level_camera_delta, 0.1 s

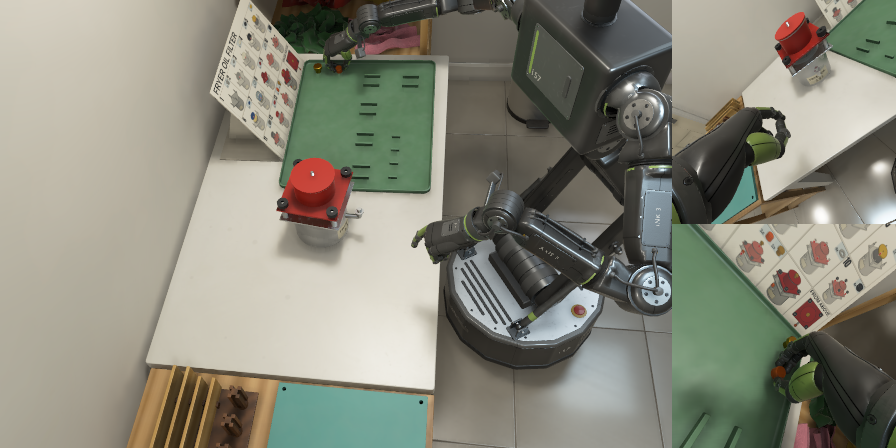R -113 1312 1515, 2 98 18, -99 0 11, 12, tips 15 34 123, 24 63 125, 6 60 125, -9 40 59, -21 40 53. L 122 1143 703, 1 100 0, 98 -1 -21, 0, tips 33 -78 95, 29 -109 122, 5 -40 64, -10 -38 58, -22 -37 55. Base. Camera 2087, -8 82 57, 100 9 0

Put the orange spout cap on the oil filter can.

R500476499500497500488t501515495i498491497m500493497r500501499l500501498 L500500500t500500500i500500500m500500500r500500500l500500500 B500500500
